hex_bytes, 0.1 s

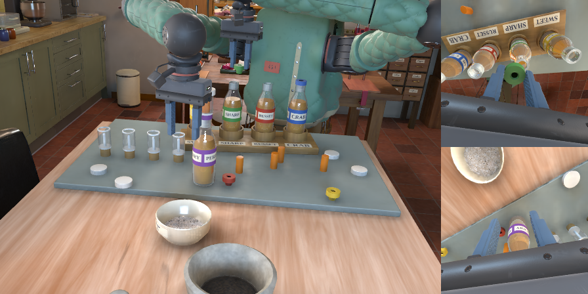R -67 340 863, 0 100 0, -93 0 37, 49. L 67 258 1206, 0 100 0, -92 0 39, 31. Base. Camera 1449, 2 40 92, 100 -4 0

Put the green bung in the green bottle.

8008008008008008009067F882A847800800800C9D800800800
